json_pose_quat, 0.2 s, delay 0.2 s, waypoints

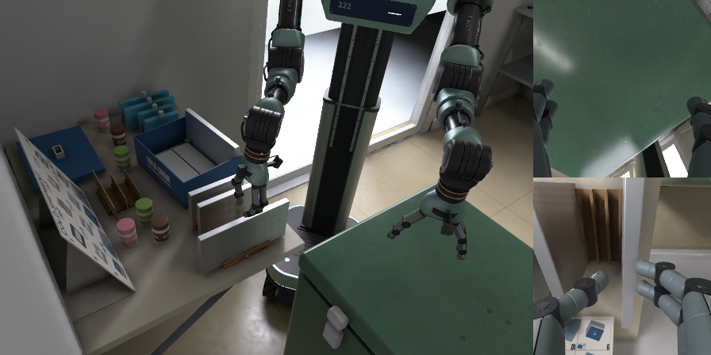R 626 -190 1026, 13 -10 -99, 59 81 0, 26, tips 0 -22 145, 12 21 146, -12 21 146. L 657 239 1086, 0 0 -100, 0 -100 0, 126, tips 0 75 145, 12 -74 147, -12 -74 147. Base. Camera 1374 20 1806, -73 -16 -66, -27 96 7
{"right": {"position": [0.626, -0.190, 1.026], "rotation": [0.079, 0.310, 0.947, -0.028], "gripper": 0.026, "thumb": [0.000, -0.022, 0.145], "index": [0.012, 0.021, 0.146], "middle": [-0.012, 0.021, 0.146]}, "left": {"position": [0.657, 0.239, 1.086], "rotation": [0.000, -1.000, 0.000, 0.001], "gripper": 0.126, "thumb": [0.000, 0.075, 0.145], "index": [0.012, -0.074, 0.147], "middle": [-0.012, -0.074, 0.147]}, "base": [0.000, 0.000, 0.000]}

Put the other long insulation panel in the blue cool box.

{"right": {"position": [0.635, -0.186, 1.026], "rotation": [0.082, 0.339, 0.937, -0.029], "gripper": 0.025}, "left": {"position": [0.657, 0.238, 1.086]}}
